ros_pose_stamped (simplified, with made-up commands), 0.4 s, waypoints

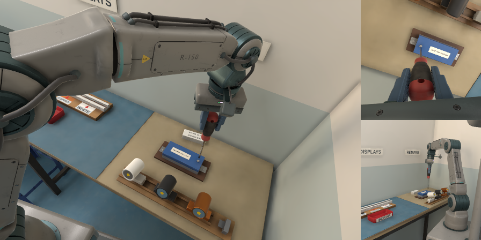R 435 -363 1045, 1 -1 -100, -26 96 -1, 32. Camera 65 -336 1433, 67 10 -73, 27 -96 12
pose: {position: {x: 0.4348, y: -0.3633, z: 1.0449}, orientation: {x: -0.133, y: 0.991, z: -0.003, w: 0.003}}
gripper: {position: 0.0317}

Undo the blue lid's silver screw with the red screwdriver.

pose: {position: {x: 0.4342, y: -0.3672, z: 1.0458}, orientation: {x: 0.340, y: 0.940, z: -0.003, w: 0.005}}
gripper: {position: 0.0225}
